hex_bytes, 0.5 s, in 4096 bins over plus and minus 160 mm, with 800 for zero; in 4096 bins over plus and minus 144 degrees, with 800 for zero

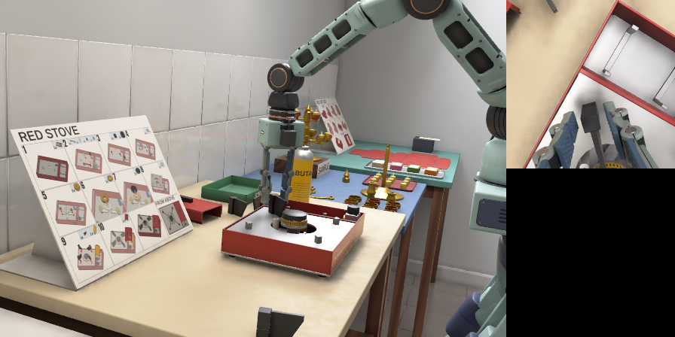R 78 314 1277, 0 100 0, 92 0 39, 37. Base. Camera 1236, 2 19 98, 100 -8 0

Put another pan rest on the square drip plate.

9648725C280180284CBB2800800800
